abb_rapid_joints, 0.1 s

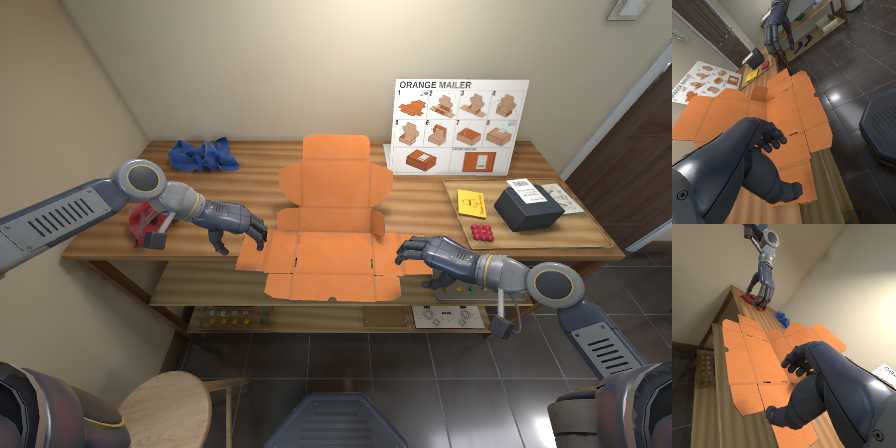R joints 102 52 -103 118 94 -49 -49, 391 -168 908, 25 35 -90, 54 72 43, 61, tips 15 9 124, 20 85 125, 4 85 126, -12 86 122, -27 88 110. L joints 65 88 -99 94 118 -59 -60, 449 216 914, 0 0 -100, -22 98 0, 62, tips 15 -8 125, 21 -85 125, 4 -85 125, -12 -86 122, -27 -88 109. Torso joints 555. Base. Head 0 50. Camera 108 1 1411, 64 0 -77, 0 -100 0
T_ROB_R: MoveAbsJ [101.6,52.0,-103.3,118.0,93.9,-48.8,-49.3], vmax, fine, tool0;
T_ROB_R: g_MoveTo 61.5;
T_ROB_R: Set_thumb [15.3,8.8,124.0];
T_ROB_R: Set_index [20.5,85.2,124.8];
T_ROB_R: Set_middle [3.7,85.3,125.7];
T_ROB_R: Set_ring [-12.5,85.8,121.8];
T_ROB_R: Set_little [-27.3,87.9,109.6];
T_ROB_L: MoveAbsJ [65.3,87.6,-98.8,94.0,118.5,-58.9,-59.7], vmax, fine, tool0;
T_ROB_L: g_MoveTo 62.0;
T_ROB_L: Set_thumb [15.1,-8.3,124.9];
T_ROB_L: Set_index [20.6,-85.1,125.1];
T_ROB_L: Set_middle [3.7,-85.5,125.4];
T_ROB_L: Set_ring [-12.4,-85.7,121.6];
T_ROB_L: Set_little [-27.5,-87.8,109.2];
Set_torso [554.7];
Set_base [0.0,0.0,0.0];
Set_head [-0.1,50.4];

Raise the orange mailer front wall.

T_ROB_R: MoveAbsJ [102.8,46.9,-100.3,105.6,110.6,-60.1,-72.5], vmax, fine, tool0;
T_ROB_R: g_MoveTo 61.0;
T_ROB_R: Set_thumb [15.4,8.8,124.0];
T_ROB_R: Set_index [20.5,85.3,124.8];
T_ROB_R: Set_middle [4.1,85.5,124.9];
T_ROB_R: Set_ring [-12.5,85.7,121.8];
T_ROB_L: MoveAbsJ [55.6,85.4,-99.3,89.0,116.8,-57.3,-59.5], vmax, fine, tool0;
T_ROB_L: g_MoveTo 61.8;
T_ROB_L: Set_index [20.5,-85.2,125.5];
T_ROB_L: Set_ring [-12.5,-85.2,121.6];
Set_torso [558.0];
